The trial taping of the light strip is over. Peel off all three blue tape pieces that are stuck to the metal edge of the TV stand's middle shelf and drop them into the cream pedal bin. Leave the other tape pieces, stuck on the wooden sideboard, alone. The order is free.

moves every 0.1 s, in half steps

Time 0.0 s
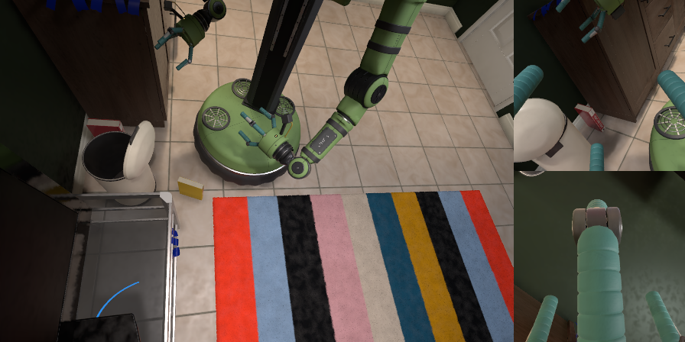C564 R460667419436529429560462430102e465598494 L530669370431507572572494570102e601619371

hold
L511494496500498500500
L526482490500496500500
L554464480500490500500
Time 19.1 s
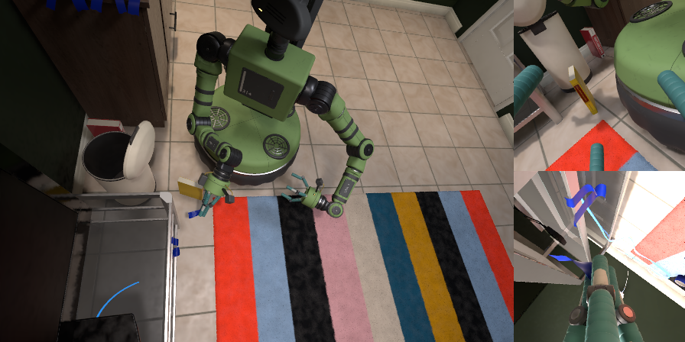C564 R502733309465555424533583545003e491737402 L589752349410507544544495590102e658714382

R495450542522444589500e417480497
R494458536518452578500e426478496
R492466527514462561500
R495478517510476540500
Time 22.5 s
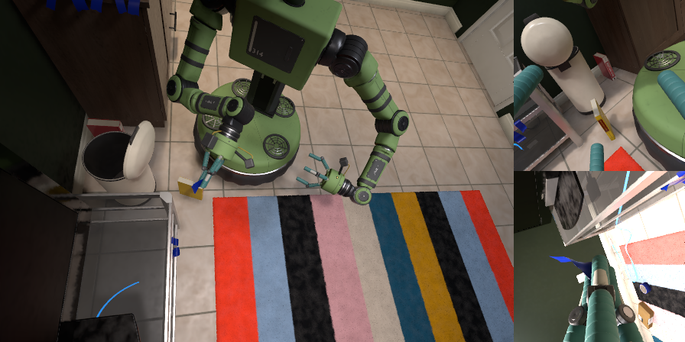C564 R501676315463547420479580556003e477685401 L589703349410507544543495590102e659665382

R500442500e500442502 L500442500e500440500
R500446500e499442504 L500446500e498444500
R500454500e497444508 L500454500e494450501
R500466500e497458506 L500466500e494462501
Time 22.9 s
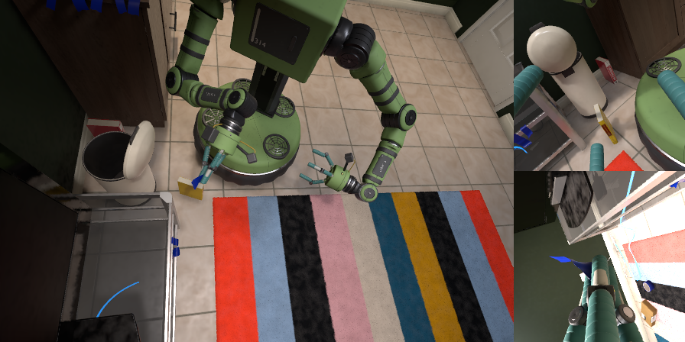C564 R501667315463547420479580556003e477676401 L589694349410507544544495590102e658656382

R500480500 L500480500
hold
hold
hold
hold
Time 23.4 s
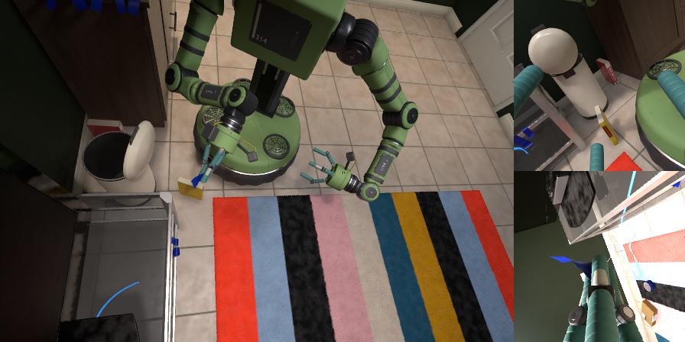C564 R501665315463547420479580556003e477673402 L589692349410507544544495590102e658654382

hold
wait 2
R494498499
R484496497502500500500
R468494495504500501500e495502507
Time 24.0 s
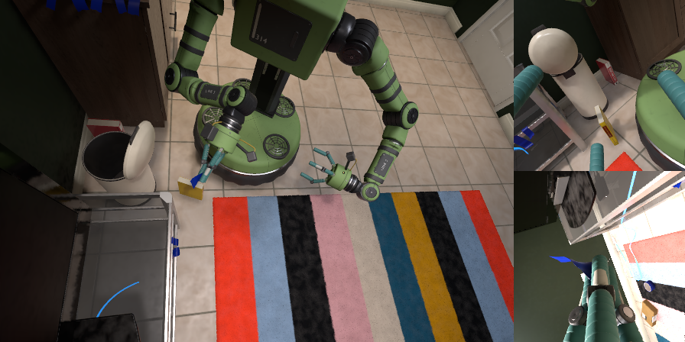C564 R500665315463547420479580556003e476673402 L589692349410507544544495590102e658654382

R452492494506502501500e496504510
R434492495508502501500e498508514
R415490496510504504500e493508515
R399490500512504504500e491508517
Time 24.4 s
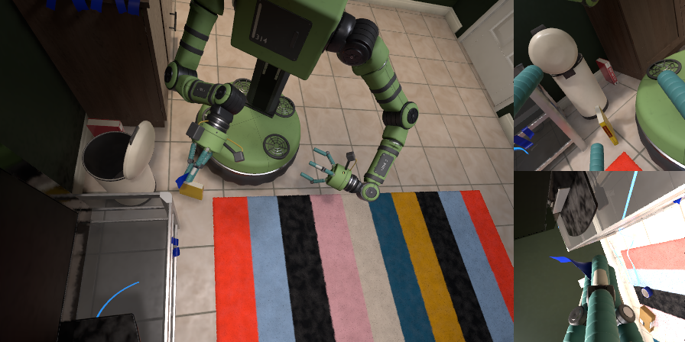C564 R492664314462550422479578559003e476674403 L589692349410507544544495590102e658654382

R386490504513504504500e491510519
R373490510515502505500e493510521
R361494518516500503500e492512523
R354498527518498503500e494512525
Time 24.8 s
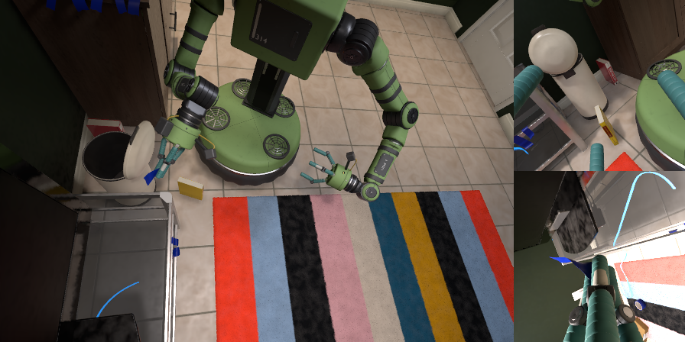C564 R471662315461556427479572566003e474676406 L589692349410507544544495590102e658654382

R348502538517498505500e494512525
R346506548519496505500e494510523
R346508560519494505500e493508521
R347512568521492506500e493506517
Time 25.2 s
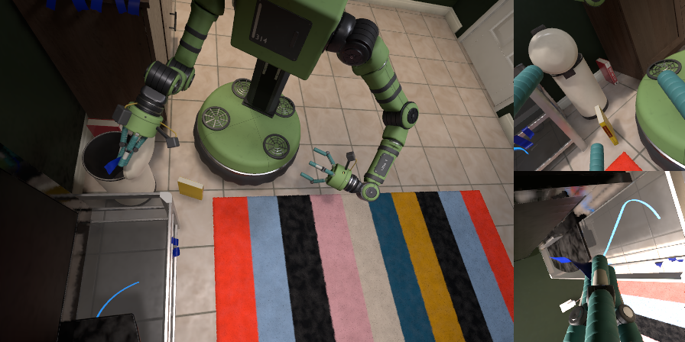C564 R447663322461562431475565572003e473677410 L589692349410507544544495590102e658654382

R352516577521492506500e492504515
R358520586521490507500e490504515
R368522592519490507500e488502514
R379520596517490507500e488502514
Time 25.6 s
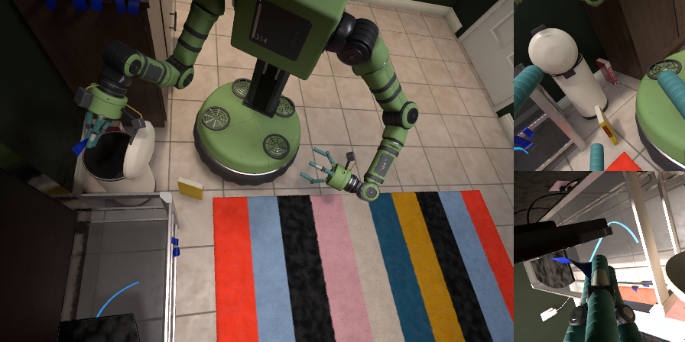C564 R425666335463567436470556577003e471678413 L589692349410507544544495590102e658654382

R392520594517490505500e486498512
R406522592515490505500e486498512
R419520584513492504500e484498512
R433518574512494504500e486500510
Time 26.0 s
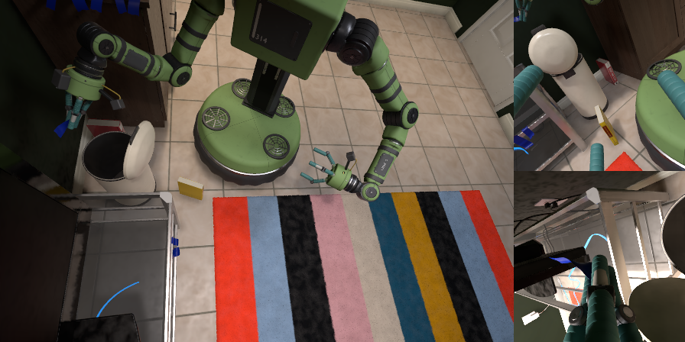C564 R412669347465571439465550579003e469678415 L589692349410507544544495590102e658654382

R450514561510494504500e489500508
R464510545508496503500e491498507
R479506527e495498503
hold
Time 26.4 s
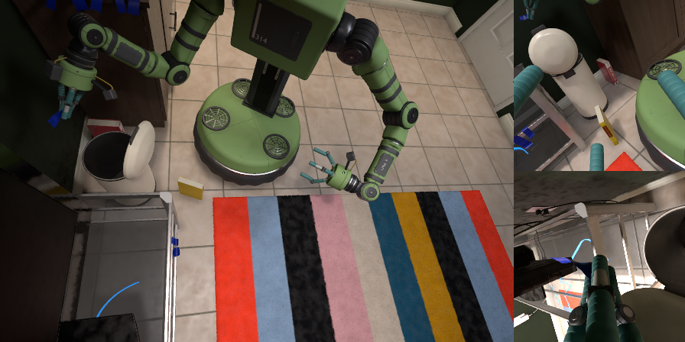C564 R405671355465573441462546580003e468678416 L589692349410507544544495590102e658654382

hold
hold
hold
R500520502504498499500
R500542502509494497500
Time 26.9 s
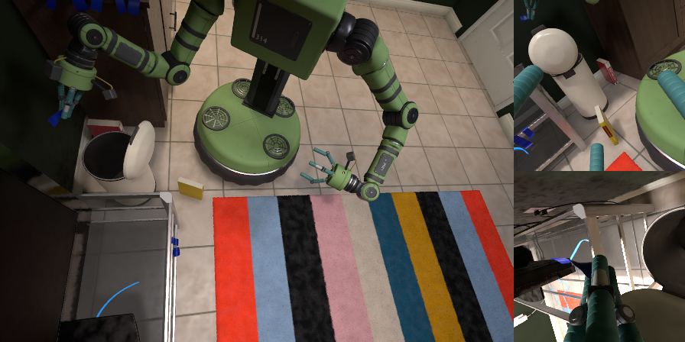C564 R405672356465574442462545581003e468678416 L589692349410507544544495590102e658654382

R500582502515490496500
R500612502519486493500
R502638502526484492500
R503652505528482490500
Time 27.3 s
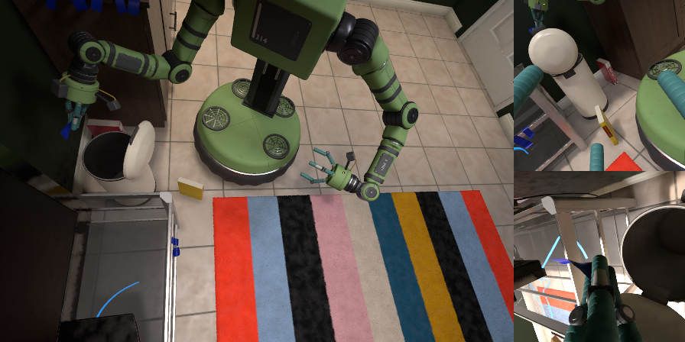C564 R405688356472580448458538582003e469680420 L589692349410507544544495590102e658654382

R503656507528480490500
R503658507528480490500
R501656506528482492500
R503650507528482492500
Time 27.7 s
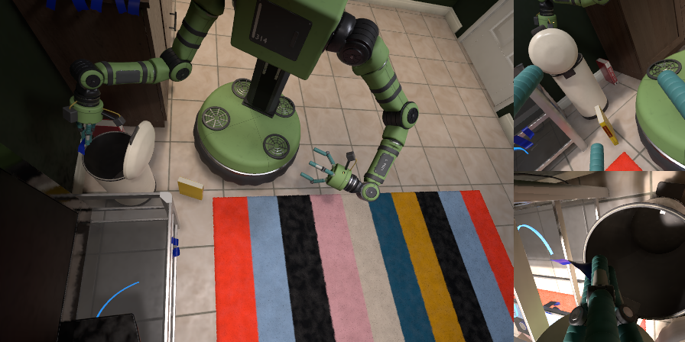C564 R405710356480588457452530582003e468681423 L589692349410507544544495590102e658654382

R503626507523486494500
R501594504517488495500
R502556502511492498500
R500528502
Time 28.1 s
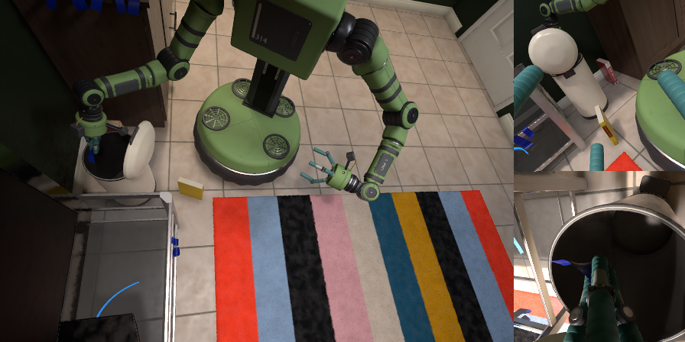C564 R405727357486593465446522581003e467680422 L589692349410507544544495590102e658654382

R500510500
hold
hold
hold
R500518500
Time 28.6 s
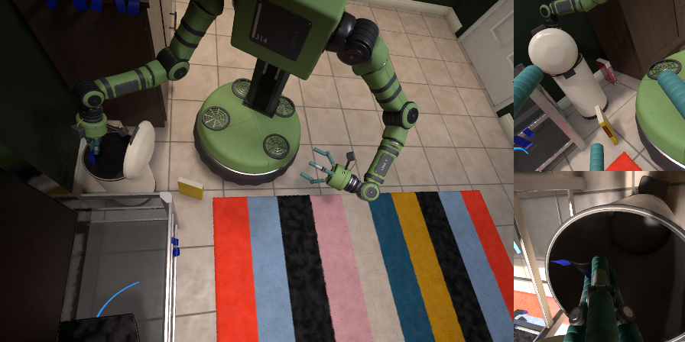C564 R405728357486593466446522581003e466679422 L589692349410507544544495590102e658654382

R498538500
R496564499
R494582499
R494592499
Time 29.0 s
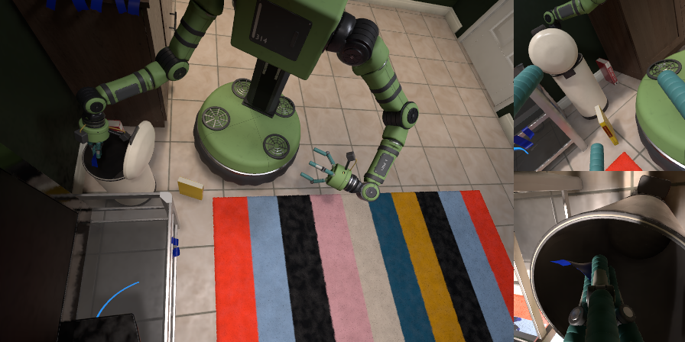C564 R405736357486593466446522581003e466679422 L589692349410507544544495590102e658654382

R494594501
R494586501
R494572501
R496546499
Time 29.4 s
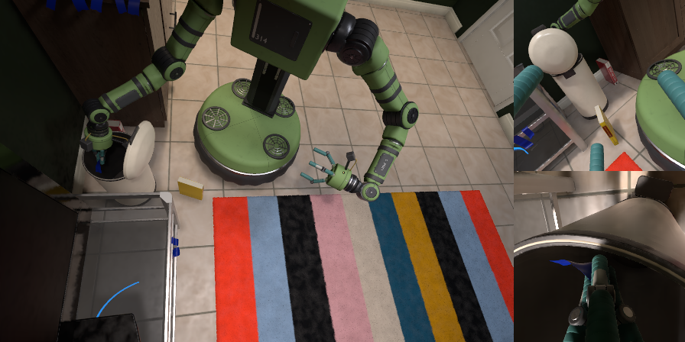C564 R404750357486593466446522581003e464677419 L589692349410507544544495590102e658654382

hold
R500508500
hold
hold
R497502493499512496500
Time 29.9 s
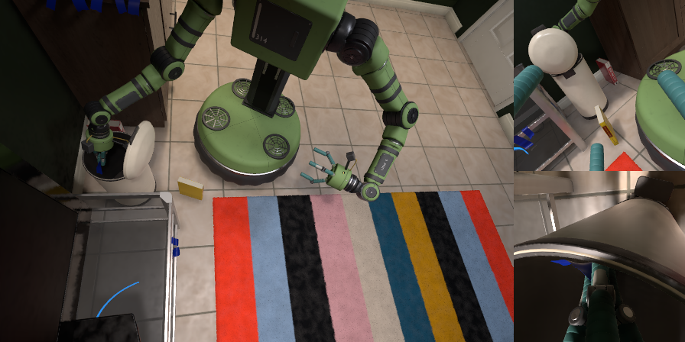C564 R404752357486593466446522581003e463676418 L589692349410507544544495590102e658654382

R492502487497528493500
R487502478494548489500
R483504477490564486500
R483504481488576484500
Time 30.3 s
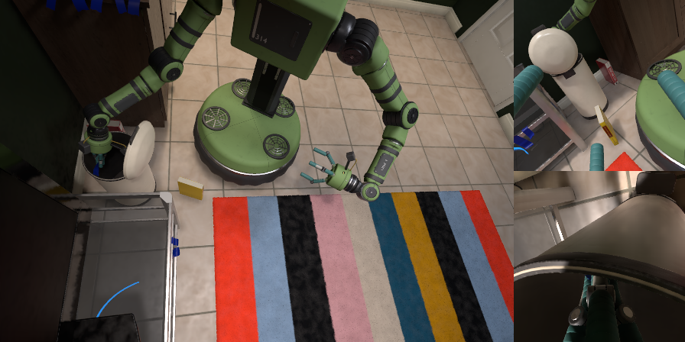C564 R402753354484593466464526589003e462674415 L589692349410507544544495590102e658654382

R482504489489582482500
R483502495489580482500
R482504499488576484500
R484502499490570484500
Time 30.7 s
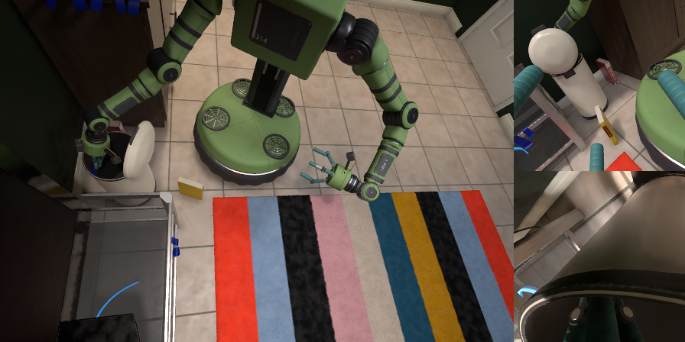C564 R399753353479593469506533594003e461671411 L589692349410507544544495590102e658654382

R486502500490564486500
R486500500492556489500
R487502504493548491500
R489502504497534493500
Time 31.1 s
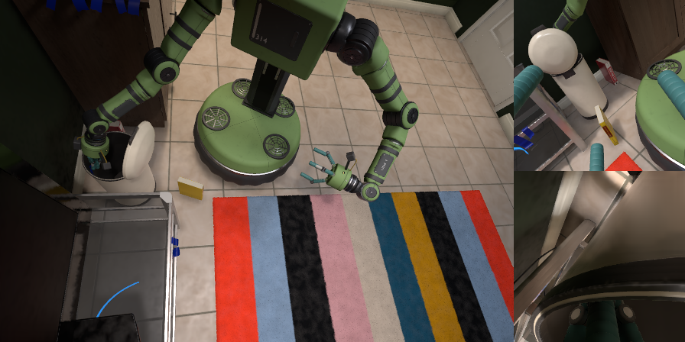C564 R398754352476593471536536586003e460669408 L589692349410507544544495590102e658654382

hold
R500502510
R508504513502504500517
R510504514
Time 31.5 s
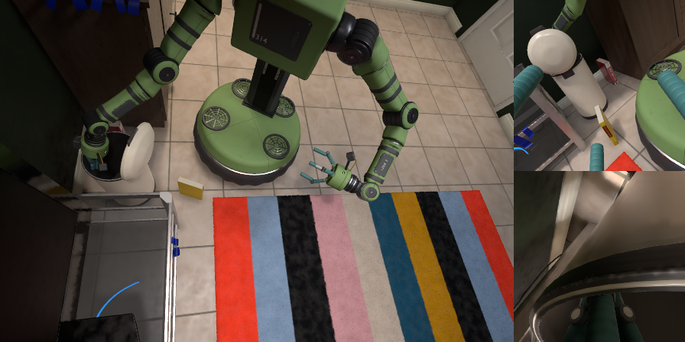C564 R398754352475593472544537582003e461669408 L589692349410507544544495590102e658654382

hold
hold
R502500502
R503500509
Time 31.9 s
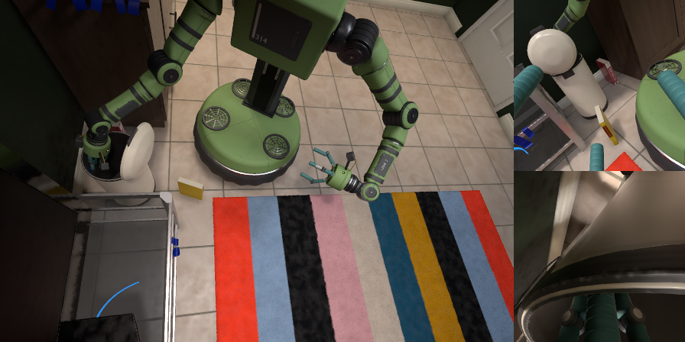C564 R399754354475593473544536582020e463671409 L589692349410507544544495590102e658654382

R503498517
R504498523
R502498525
R502498527
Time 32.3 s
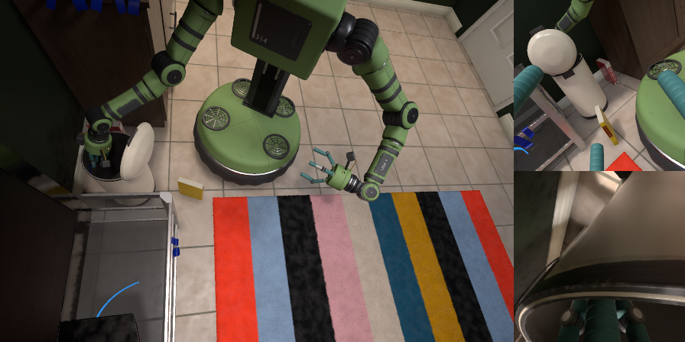C564 R399754357475593473544536582020e465674411 L589692349410507544544495590102e658654382

R502498525
hold
hold
R499500504
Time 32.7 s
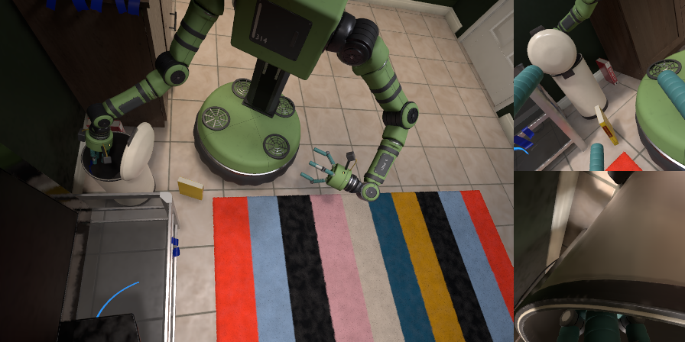C564 R400753360475593473544536582020e467676413 L589692349410507544544495590102e658654382

hold
hold
hold
R512488502
R522472502
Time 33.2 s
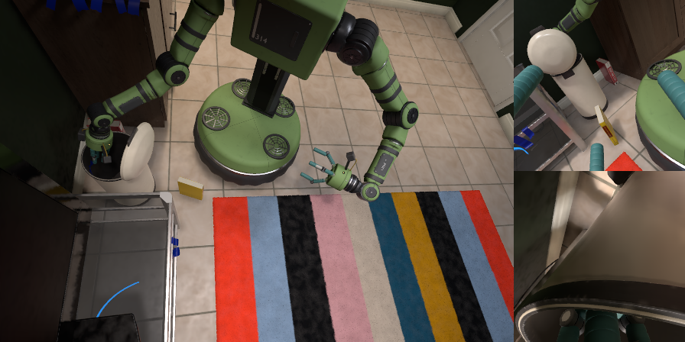C564 R400753360475593473544536582020e467676414 L589692349410507544544495590102e658654382

R532442503
R530416503
R528392503498498502500
R522374500497498504518
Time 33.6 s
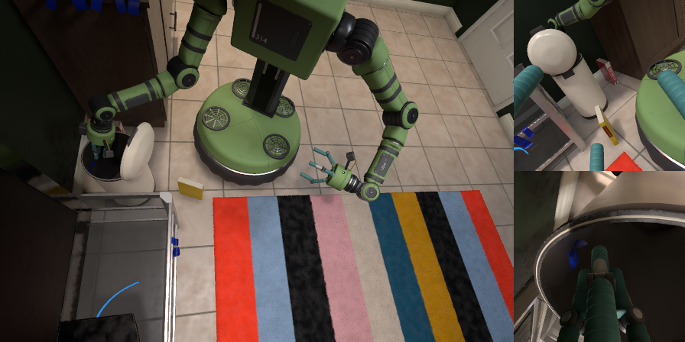C564 R404740361475593472544537582020e475681416 L589692349410507544544495590102e658654382

R514358498493496507500
R507342493490494513500
R500332490485492520500
R494322487480490525500
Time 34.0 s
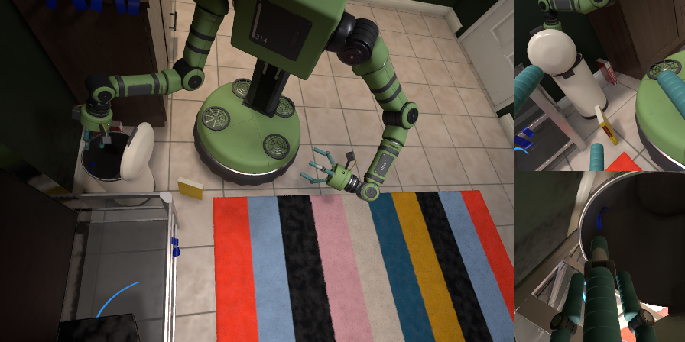C564 R406720360470590468540543581038e480682416 L589692349410507544544495590102e658654382

R490318484477488527500
R491314480475486528500
R502316474475484530500
R518320466473484532500
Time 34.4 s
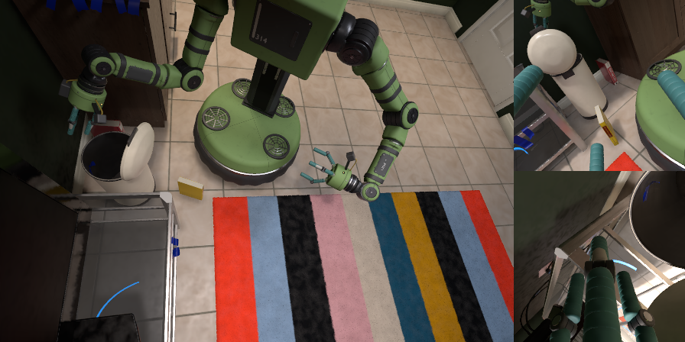C564 R405689357459578453525559577038e479681414 L589692349410507544544495590102e658654382

R548334453472482534500
R577354440472482534500
R608388424474480534500
R629420416476480533500
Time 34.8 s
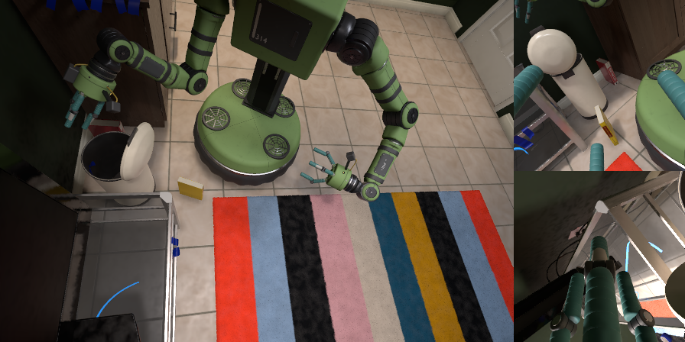C564 R416667348452562438506573569038e483681411 L589692349410507544544495590102e658654382

R644458410479482529500
R653488409482484525500e592524533
R655514408482484521500e576526553
R655534410483486517500e556526564
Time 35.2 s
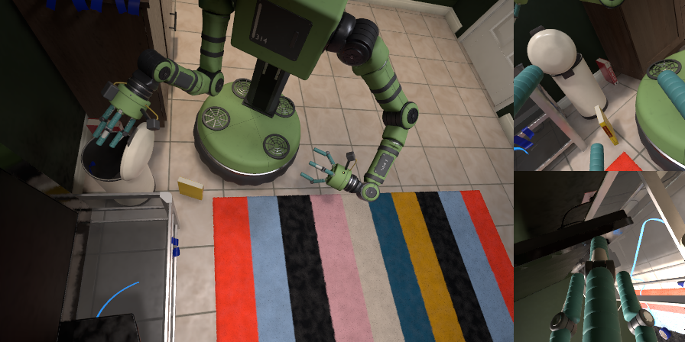C564 R439664334450549429490578561038e497684414 L589692349410507544544495590102e658654382

R652550411484486514500e540522563
R650562413484486512500e536518554
R643570416486488510500e523512544
R639578419487488508500e517508531
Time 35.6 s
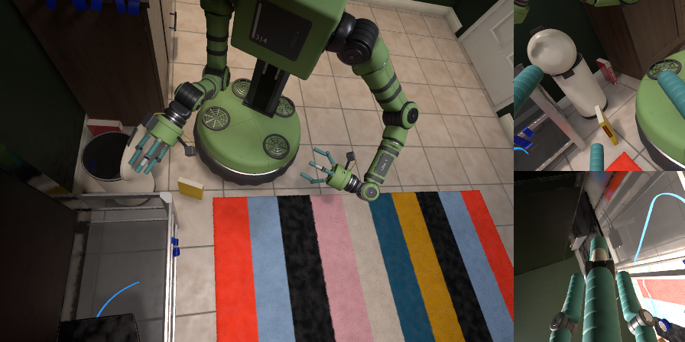C564 R461674321451540422481582554038e504687422 L589692349410507544544495590102e658654382

R636584421487490508500e507504517
R632590422487490506500e500502502
R628592426487490506500e492498487
R619590428487490504500e486494473
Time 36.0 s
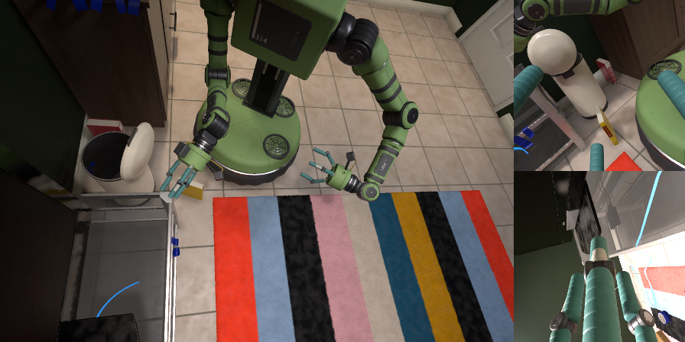C564 R482687309454533418476585547038e505687424 L589692349410507544544495590102e658654382

R599578441489492502500e489490468
R574560455492494501500e491490468
R543538475e493492479
R522518487498498500500
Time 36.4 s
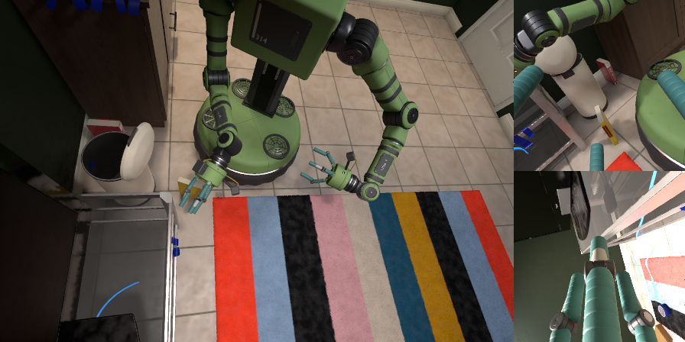C564 R493696302456529415474586543038e504686419 L589692349410507544544495590102e658654382

hold
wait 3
R498500500
hold
R496500499
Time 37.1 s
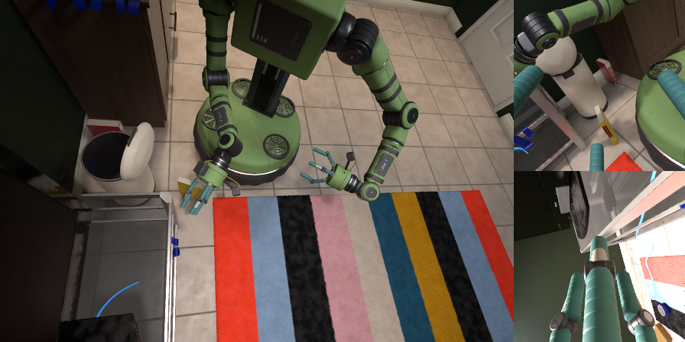C564 R494697302456529415474586543038e503685418 L589692349410507544544495590102e658654382

hold
hold
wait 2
R500502500 L500502500
R500510500e498510500 L500510500e502508500
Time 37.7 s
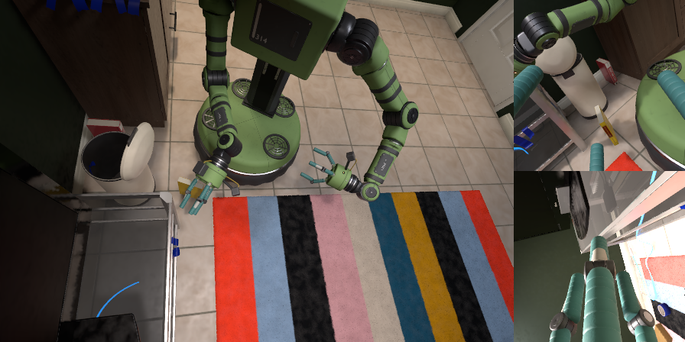C564 R494697302456529415474586543038e503685418 L589692349410507544544495590102e658654382

R500520500e498520500 L500520500e502520500
R500534500e498534500 L500534500e502534500
R500546500e500546500 L500544500e502546502
R500556500e500554500 L500556500e500556502
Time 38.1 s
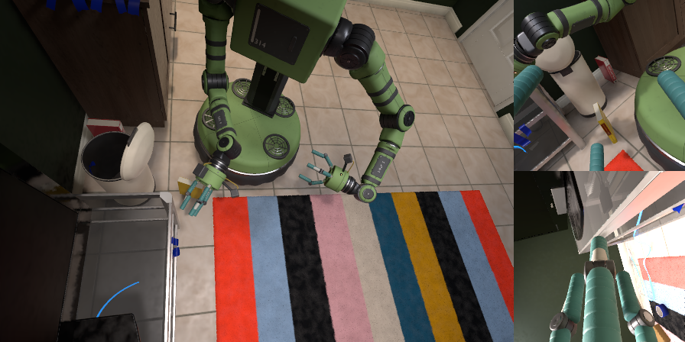C564 R494702302456529415474586543038e503689418 L589697349410507544544495590102e658658382

R500568500e502558500 L500568500e496566501
R500570500e502560500 L500570500e496566499
R500570500e502560500 L500570500e496566499
R500564500e500560500 L500566500e498562500
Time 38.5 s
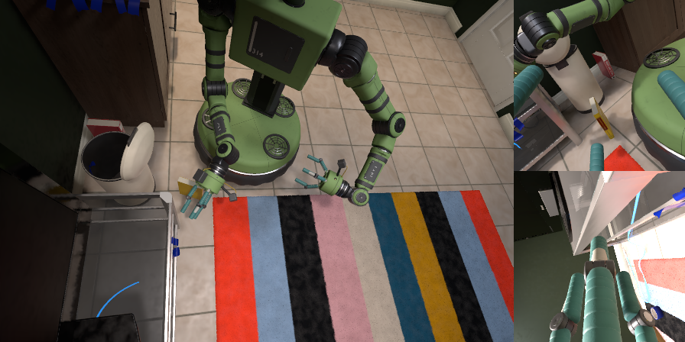C564 R493712302456529415474586543038e503698418 L589708349410507544544495590102e657668382

R500560500e500560500 L500560500e500560500
R500558500e500560500 L500558500e502558500
R500560500e500560500 L500558500e502560500
R500562500e500560500 L500562500e500560500
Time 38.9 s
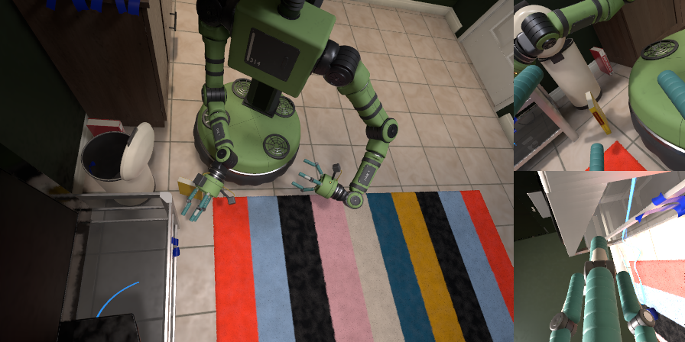C564 R493722302456529415474586543038e503708418 L589717349410507544544495590102e657677382

R500560500e500560500 L500560500e500560500
R500560500e500560500 L500560500e500560500
R500556500e500560500 L500558500e502558500
R500558500e500560500 L500558500e502558500
